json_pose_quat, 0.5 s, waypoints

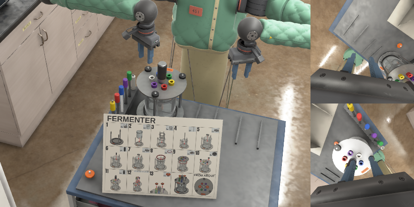R 606 -166 307, 0 1 -100, -53 -85 0, 41. L 588 211 289, 0 0 -100, 46 -89 0, 40. Base. Camera 1897 184 1304, -71 -17 -68, -25 97 2
{"right": {"position": [0.606, -0.166, 0.307], "rotation": [0.002, -0.961, 0.278, 0.003], "gripper": 0.041}, "left": {"position": [0.588, 0.211, 0.289], "rotation": [0.001, 0.972, 0.236, 0.000], "gripper": 0.040}, "base": [0.000, 0.000, 0.000]}

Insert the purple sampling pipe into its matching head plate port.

{"right": {"position": [0.612, -0.253, 0.216], "rotation": [0.002, -0.961, 0.278, 0.000], "gripper": 0.038}, "left": {"gripper": 0.039}}
